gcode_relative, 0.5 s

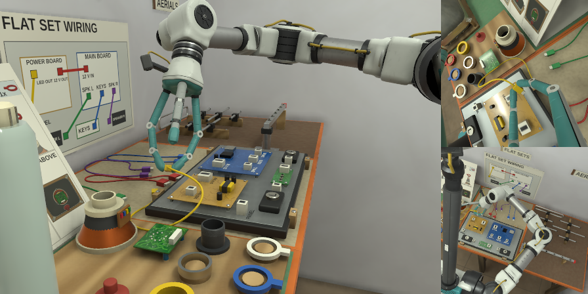R 608 130 827, -4 50 -86, 44 -77 -47, 91, tips 0 -134 180, 11 5 202, -10 3 201. Base. Camera 321 669 1042, 32 -90 -29, -94 -33 1

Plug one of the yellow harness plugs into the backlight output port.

G91 G1 X-23.0 Y0.4 Z4.4 A16.5 B11.5 C-9.8 S76.3
